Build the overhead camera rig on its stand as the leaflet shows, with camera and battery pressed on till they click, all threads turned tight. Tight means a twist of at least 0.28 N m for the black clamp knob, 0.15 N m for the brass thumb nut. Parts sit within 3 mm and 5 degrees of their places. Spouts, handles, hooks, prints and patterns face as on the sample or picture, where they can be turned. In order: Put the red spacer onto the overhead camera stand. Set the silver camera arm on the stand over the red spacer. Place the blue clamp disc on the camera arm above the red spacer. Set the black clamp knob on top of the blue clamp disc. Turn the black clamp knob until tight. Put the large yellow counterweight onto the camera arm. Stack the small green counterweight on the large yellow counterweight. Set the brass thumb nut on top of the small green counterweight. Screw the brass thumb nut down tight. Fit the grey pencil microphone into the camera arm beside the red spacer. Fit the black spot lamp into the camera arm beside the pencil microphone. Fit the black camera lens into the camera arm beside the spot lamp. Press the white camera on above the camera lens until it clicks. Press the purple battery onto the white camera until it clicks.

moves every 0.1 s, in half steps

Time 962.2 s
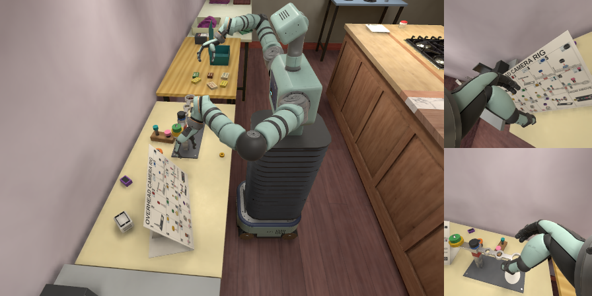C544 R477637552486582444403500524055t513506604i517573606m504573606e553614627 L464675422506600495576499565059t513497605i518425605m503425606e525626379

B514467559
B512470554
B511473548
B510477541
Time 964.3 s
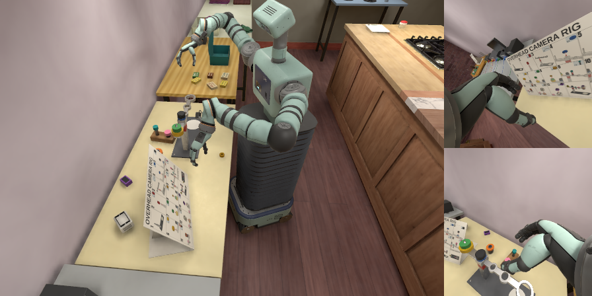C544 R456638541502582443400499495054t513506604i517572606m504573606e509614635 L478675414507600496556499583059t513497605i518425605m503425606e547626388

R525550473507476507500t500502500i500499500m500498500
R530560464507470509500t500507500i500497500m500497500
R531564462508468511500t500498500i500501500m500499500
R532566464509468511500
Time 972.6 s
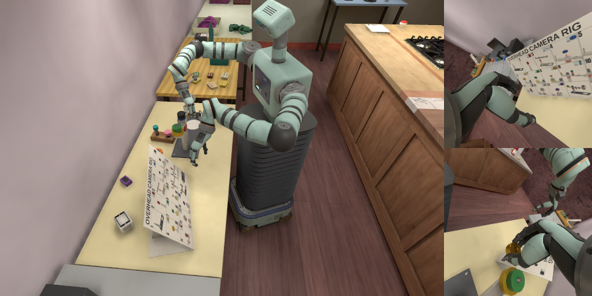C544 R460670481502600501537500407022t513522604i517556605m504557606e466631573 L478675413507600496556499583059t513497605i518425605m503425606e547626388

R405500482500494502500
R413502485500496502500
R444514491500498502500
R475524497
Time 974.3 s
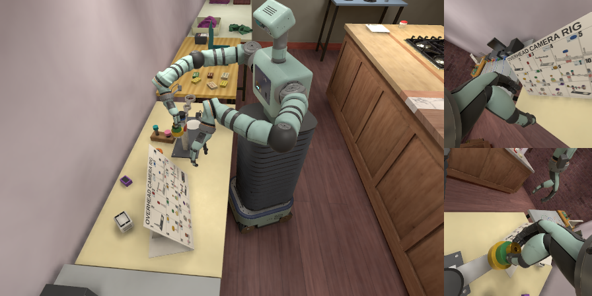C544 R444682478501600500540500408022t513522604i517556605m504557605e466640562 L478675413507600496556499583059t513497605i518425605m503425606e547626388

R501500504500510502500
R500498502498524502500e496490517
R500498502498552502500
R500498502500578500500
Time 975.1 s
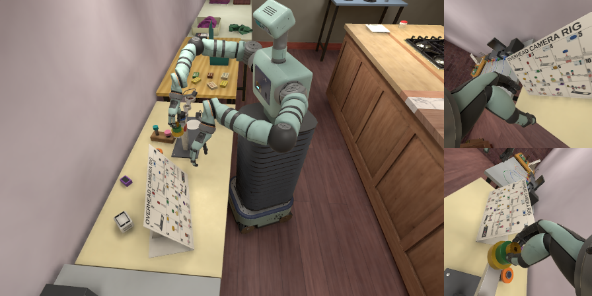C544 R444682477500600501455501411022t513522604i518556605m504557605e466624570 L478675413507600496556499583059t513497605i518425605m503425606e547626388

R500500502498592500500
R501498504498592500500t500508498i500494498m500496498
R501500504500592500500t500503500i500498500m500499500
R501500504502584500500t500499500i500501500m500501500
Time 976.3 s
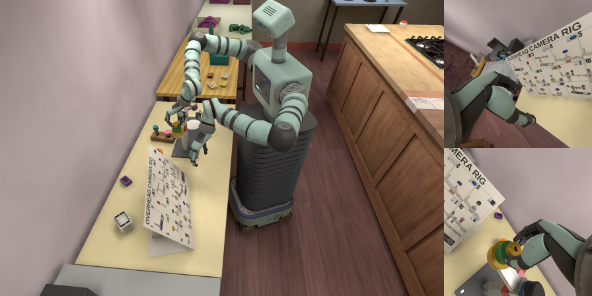C544 R444682477500600501401500483033t513516604i518562605m504563606e471613552 L478675413507600496556499583059t513497605i518425605m503425606e547626388

hold
hold
hold
R502496502500486500500
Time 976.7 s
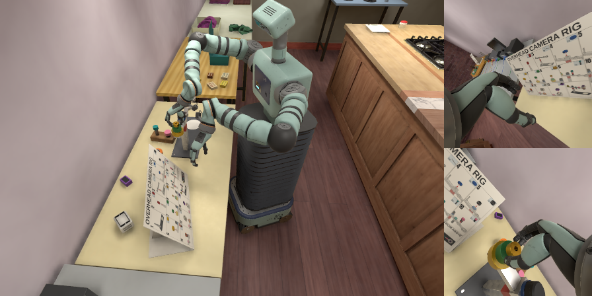C544 R444682477500600501402500481034t513516604i518563605m504563606e471613552 L478675413507600496556499583059t513497605i518425605m503425606e547626388

R504496499500468500500
R504496501500440500500e484518546
R503496506500416500500
R503496506498404498500
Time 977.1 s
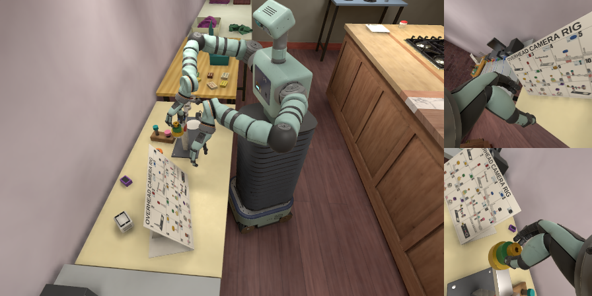C544 R445682477500600501423501436034t513516604i518563605m504563606e468617562 L478675413507600496556499583059t513497605i518425605m503425606e547626388

R503498506498402498500
R501498506498402500500
R501496504498402500500
R500496502500402500500
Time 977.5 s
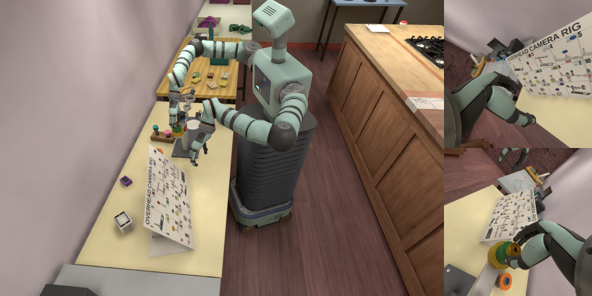C544 R445682477500600501487501401034t513516604i518563605m504563606e466628571 L478675413507600496556499583059t513497605i518425605m503425606e547626388

R502498502500400500500
R503498504498400500500
R503498504498402498500t500503500i500497500m500497500
R502496502500402500500t500505500i500495500m500494500e520526390
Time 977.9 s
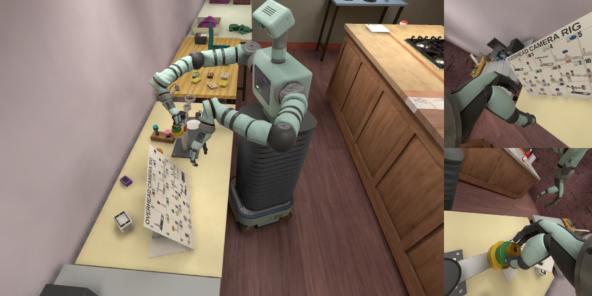C544 R444682478500600500558500419031t513517604i518561605m504561606e466640560 L478675413507600496556499583059t513497605i518425605m503425606e547626388

R502496502500408502500i500495500e534516374
R504500503500442502500t500504500i500495500m500494500
R506500503502486502500t499499500i500495500m500494500
R504498503502542502500i500495500m500494500e484522545
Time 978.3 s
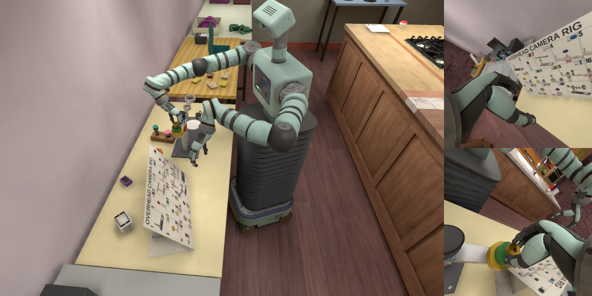C544 R445682477500600500579500439025t513517605i518555605m504554606e471642544 L478675413507600497556499583059t513497605i518425605m503425606e547625388

R503496504502584502500i500494500m500499500
R501496504500602500500t500503500i500499500m500499499
R501498504500606500500t502509498i499496498m500496498
R502498502500604502500t502515497i499492497m500493497
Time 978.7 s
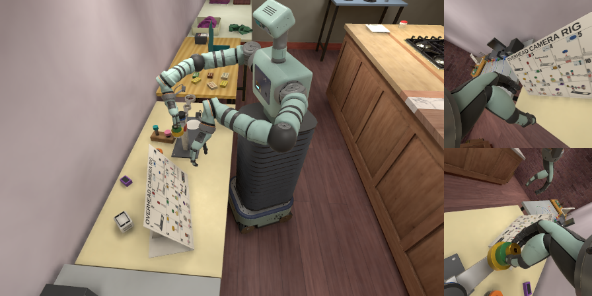C544 R445682477500600501515501401023t512520604i518555605m503556606e466646565 L478675413507600496556499583059t513497605i518425605m503425606e547626388

R502498502498604502500t502517496i499489496m500491497
R502496502498604500500t501515496
R502496502498604500500e498462498
R502496502498606500500
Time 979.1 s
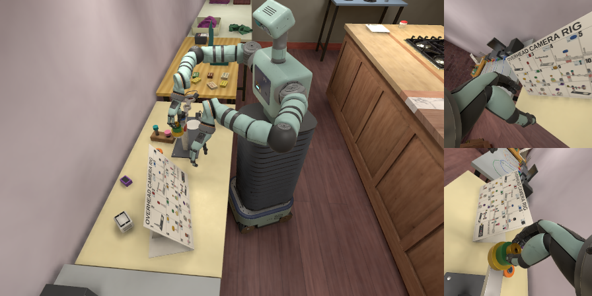C544 R445682477501600501441501419021t512521604i518554605m503556606e465637570 L478675413507600496556499583059t513497605i518425605m503425606e547626388

R503496504498606502500t501510498i500492498m501493498
R503496504500604502500t500503499i500497499m500497499
R503496504500598502500t500499500i499500500m500501500
R503496504498562502500t500498500i499501500
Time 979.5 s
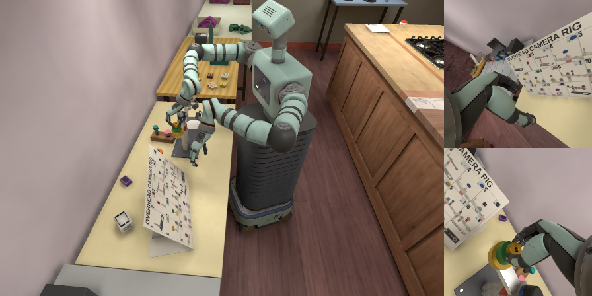C544 R444682476501600500402501479024t512520604i518556606m503558607e467629558 L478675413507600496556499583059t513497605i518425605m503425606e547626388

Rt500498500i500501500m500501500
R503496506500504502500t500497500i500502499m500501499
Rt500495500i500505499m500505499
Rt500497501i500506500m500506499
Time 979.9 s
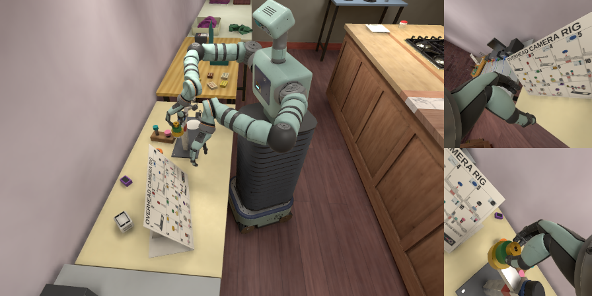C544 R444682477500600500401500483031t512517604i518560605m503561606e467628556 L478675413507600496556499583059t513497605i518425605m503425606e547626388

Ri500505500m501504499
R502496502500498500500i500502500
R502496502500486500500m500499500
R503498504500470500500i500499500m500499500
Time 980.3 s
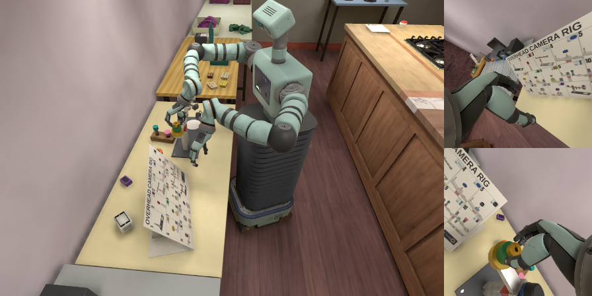C544 R444682477500600501403500475035t512516605i518563605m503563605e467628557 L478675413507600496556499583059t513497605i518425605m503425606e547626388

R501498506500442500500
R501498506500416500500
R503498506500404500500
R503496506498400498500
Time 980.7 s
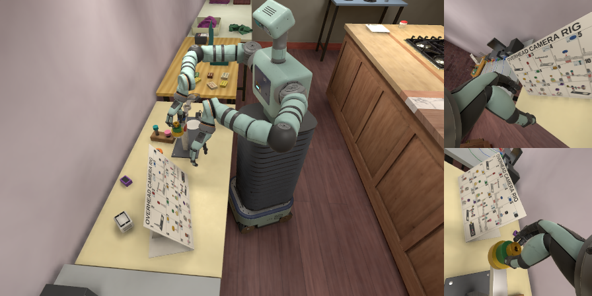C544 R445682477500600502436501423034t512516605i518563605m503563605e465635568 L478675413507600496556499583059t513497605i518425605m503425606e547626388

R503496504498400498500
R501496504498402500500
R501498504498402500500
R501498504500402500500
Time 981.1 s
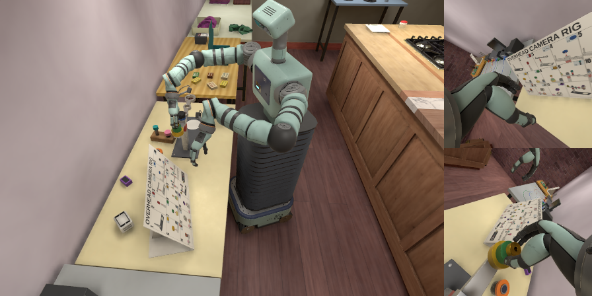C544 R444682478500600501506501400034t512516605i518563605m503563605e466643570 L478675413507600496556499583059t513497605i518425605m503425606e547626388

R502498502500402500500
R502496502498400500500t500505499i500498500m500497500
R502496502498400500500t500507499i500496500m500495500
R504496501500408502500i500496500m500495500
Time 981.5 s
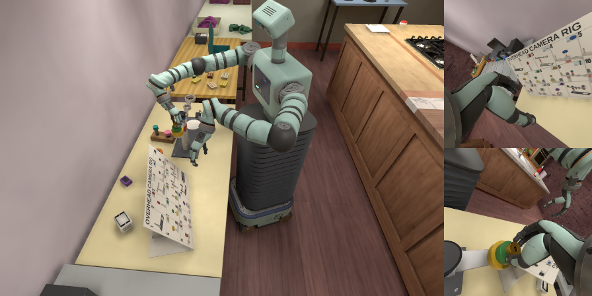C544 R444682478500600499572499431027t512520604i518560605m503560605e468645553 L478675413507600496556499583059t513497605i518425605m503425606e547626388

R504496503500444502500i500496500m500495500
R504496503502488502500t500499500i500496500m500495500
R504496503502540502500i500496500m500495500e490522544
R503498504502584502500i500496500m500500499
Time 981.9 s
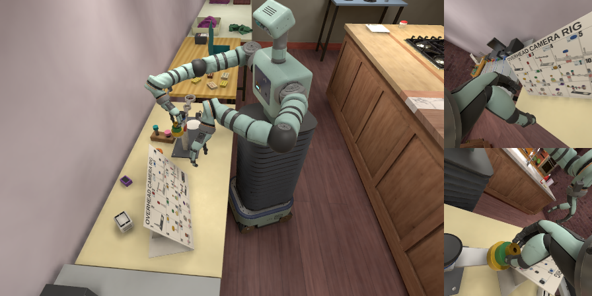C544 R444682478500600500568500427025t513518605i518556605m503555606e469645549 L478675413507600497556499583059t513497605i518425605m503425606e547626388

R501498504500602502500i500498500m500501500
R503498504498604500500t501507499i500497499m500497499
R502498502498604500500t501513498i499493498m500494499
R500498500498604500500t501516496i499490497m500492498
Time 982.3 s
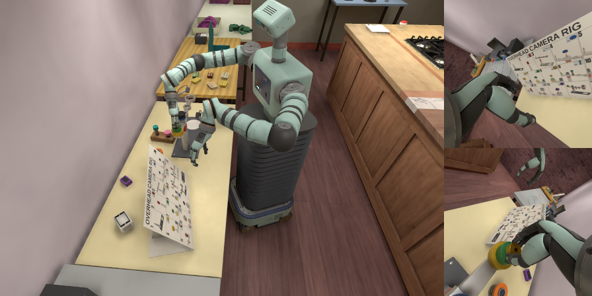C544 R445682477500600501496501400022t513522604i518555605m503557606e466647568 L478675413507600496556499583059t513497605i518425605m503425606e547626388

R500498502498606500500m500492497
R500498502498604500500t501515496i500489497m500491497
R500498502500604500500
R501498504500604500500t500511497i499492498m501493498
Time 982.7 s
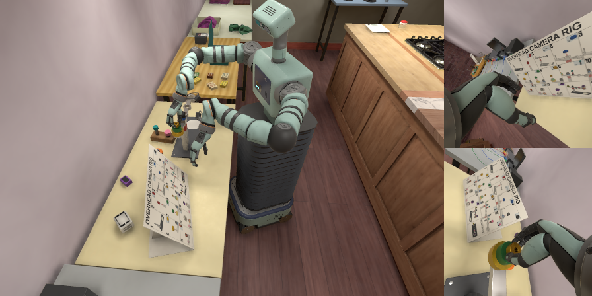C544 R444682477501600501426501433021t513522604i519555605m503556606e466638569 L478675413507600496556499583059t513497605i518425605m503425606e547626388

R501498504500604502500t500504499i499497499m500498499
R501498504500598502500t500499500i499501500m500501500
R503496506500560502500t500499500i500501500m500501500
R503496506500522502500t500498500i500502500m500502500
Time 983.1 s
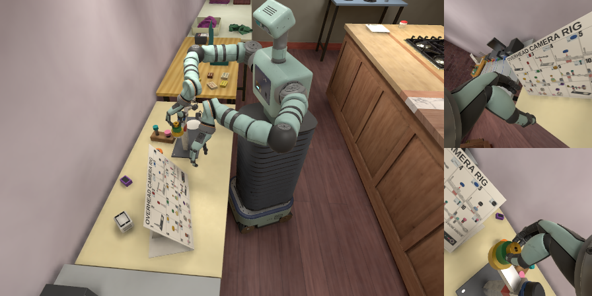C544 R444682477500600500402500482025t514521604i518558606m503559606e467631557 L478675413507600496556499583059t513497605i518425605m503425606e547625388

Rt500497500i500502500m500502500
Rt500495500i500505500m500505500
Rt500497500m500504499
Rt499498500
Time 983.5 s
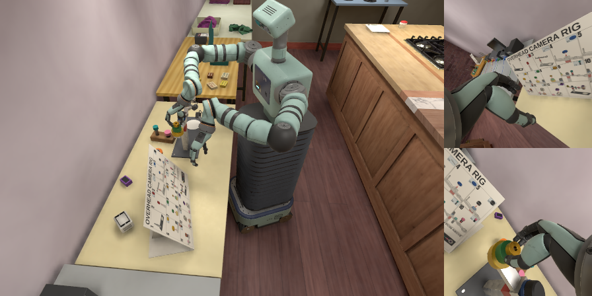C544 R444682477500600500401500483033t513517604i518562606m503563605e467630556 L478675413507600496556499583059t513497605i518425605m503425606e547625388

R502498502500476500500m500500499
R502498502500434500500
R503496506500406500500t500499500
R501496508500396500500
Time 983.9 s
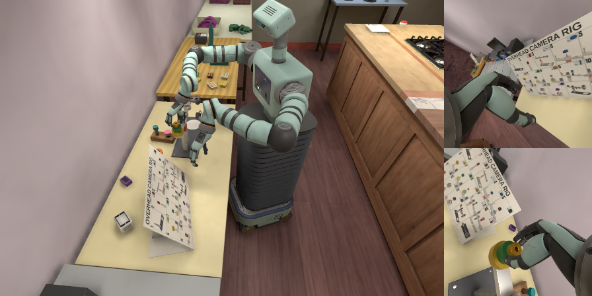C544 R445682477500600501423501436034t513517604i518563606m503563605e466636565 L478675413507600496556499583059t513497605i518425605m503425606e547626388

R501496506498396500500
R503496504498396500500
R502496502498396500500
R500496502498396500500
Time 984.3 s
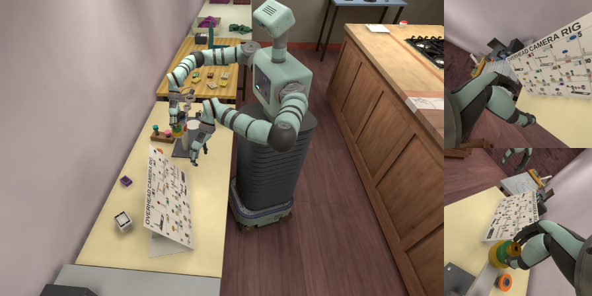C544 R445682478500600501491501400034t513516604i518563606m503563605e466643571 L478675413507600496556499583059t513497605i518425605m503425606e547626388

R500496502500396500500
R501498504500396500500
R503496504498396500500t500504500i500494499m501496500
R502496502500396500500
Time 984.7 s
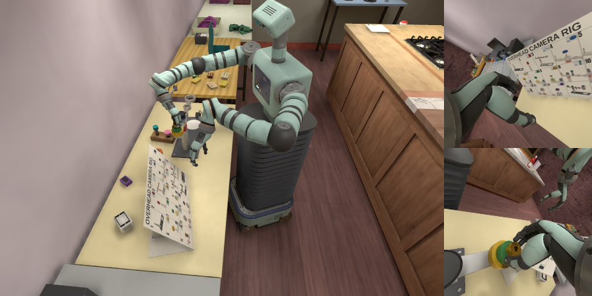C544 R444682478500600500565500424030t513518604i518560605m503561605e468646557 L478675413507600496556499583059t513497605i518425605m503425606e547625388

R504496501500420500500t500504500i500495500m500496500
R506496501500462500500t500504500i500499500m500496500
R504498503502514502500t500499500i500502500m500496500e499518510
R503496506502566502500m500496500
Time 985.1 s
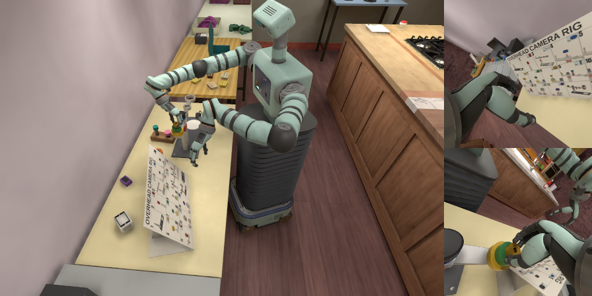C544 R445682478500600500574500433027t513518605i518558605m504556605e470645546 L478675413507600497556499583059t513497605i518425605m503425606e547625388

R501496506500594502500m500496500
R503498504500604502500t500502500m500501500
R502498502500606500500t500508499i500496500m500498499
R502498502498604500500t501513497i499492498m500495498
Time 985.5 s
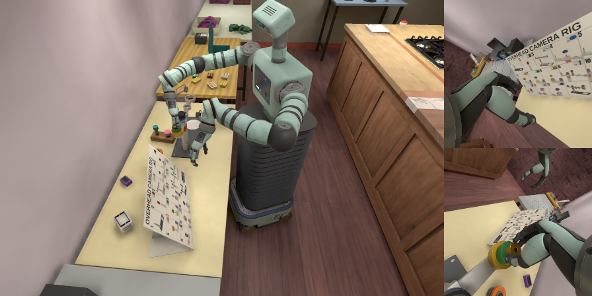C544 R445682478500600501505501400024t513521604i518558605m503558606e467649566 L478675413507600496556499583059t513497605i518425605m503425606e547626388

R500498502498604500500t501515496i499490498m500493498
R500498500498604500500
R502498500498604500500t500513496i500491498m500491497e496470488
R500496502500604500500
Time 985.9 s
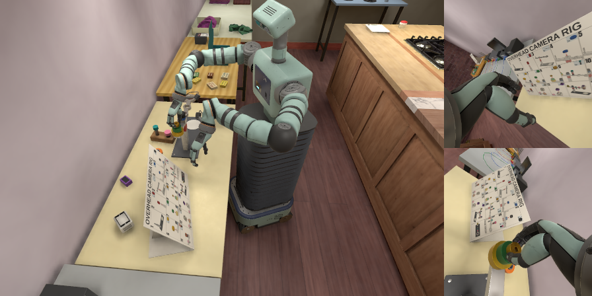C544 R445682477501600501433501426021t513523604i518556605m503558605e466643570 L478675413507600496556499583059t513497605i518425605m503425606e547626388

R500498502500604500500t500506499i500496499m500496499
R500498502500604502500t500499500i499500500m501500500
R501496504500580502500t500499500i499501500m500501500
R503496504500538502500t500499500i500502500m500502500
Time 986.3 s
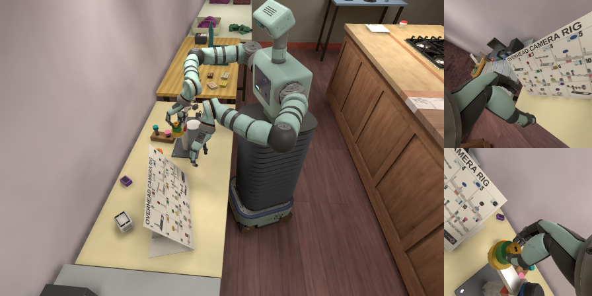C544 R444682477500600500402500481025t514521604i517558605m503559606e467635558 L478675413507600496556499583059t513497605i518425605m503425606e547626388

Rt500498500i500502500m500502500
R501496506t500497500i500503500m500503500
hold
Rm500503500
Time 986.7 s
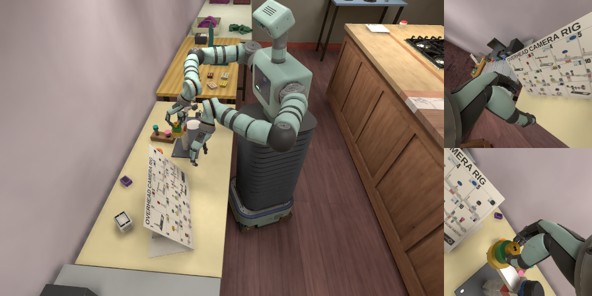C544 R444682477500600500402500483030t514519604i517561605m503562606e467634557 L478675414507600496556499583059t513497605i518425605m503425606e547626388

R504498499500498500500t499498500i500501500
R502498502500488500500i500501500
R503496504500470500500m500500499
R503496506500440498500t500499500i500501500
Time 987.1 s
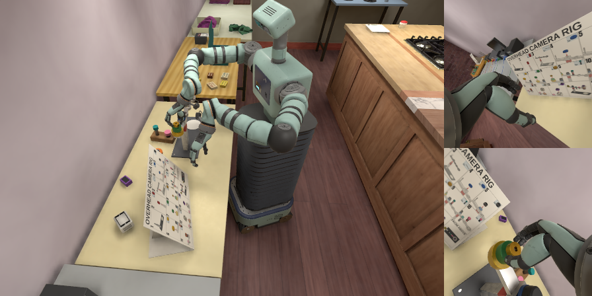C544 R444682477500600501406500466033t513517604i517562605m503563605e466636559 L478675413507600497556499583059t513497605i518425605m503425606e547626388

R503498506500416498500
R503498506498404500500
R503496504498402500500
R501496504498400500500
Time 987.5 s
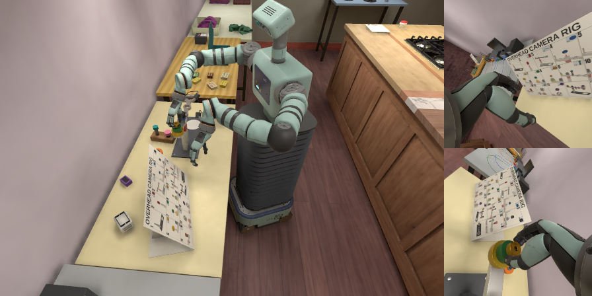C544 R445682478500600501452501412033t513517604i517562605m503563605e466643570 L478675414507600496556499583059t513497605i518425605m503425606e547626388

R501498504498400500500
R502498502500402500500
R502496502500402500500
R500498502498402500500
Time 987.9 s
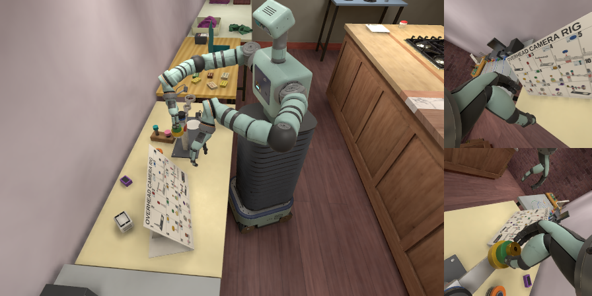C544 R444682478500600501525501403033t513517604i517562605m503563605e466648567 L478675413507600496556499583059t513497605i518425605m503425606e547626388

R501498504498402500500t500502500i500498500m500498500
R503496504500402500500t500504500i500496500m500496500
R504496501500408500500i500496500
R504496501500442502500t500503500i500496500m500496500
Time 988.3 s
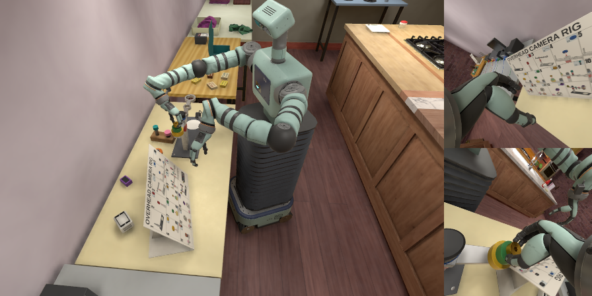C544 R444682478501600499580499441027t513520604i517559605m503559605e470645547 L478675413507600496556499583059t513497605i518425605m503425606e547626388

R504496503502486502500t500503500i500496500m500496500
R503496504502542502500t499498500i500496500m500496500
R503496504502584502500i500496500m500496500
R503496506500600502500t500501500i501500500m500501500
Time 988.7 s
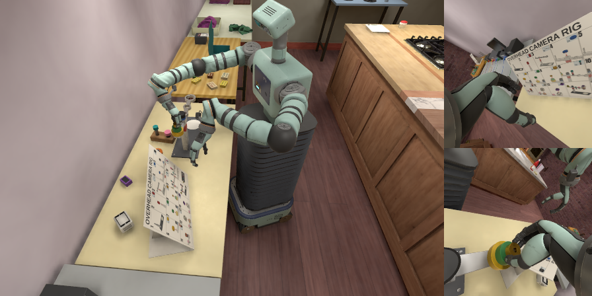C544 R444682478500600501553501415026t513518604i518556606m503557605e468647554 L478675413507600496556499583059t513497605i518425605m503425606e547626388

R503498504498604500500t500507499i500496499m500499499
R500498502498606500500t501514497i500492497m500496498
R500498502500604500500t501516496i499489497m500494498
R500498502498604500500m500494498
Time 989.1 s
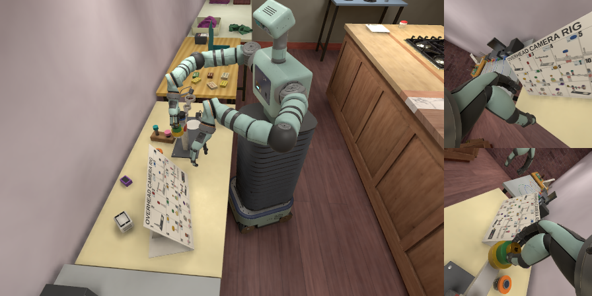C544 R445682477500600502477501403022t513523604i518556605m503558605e466645570 L478675413507600496556499583059t513497605i518425605m503425606e547626388

R500496502498604500500m501493498e498466500
R500496502498604500500
R500498502498606502500t500509498i499492498m500495499
R501498504500606502500t500503499i500497499m500498499
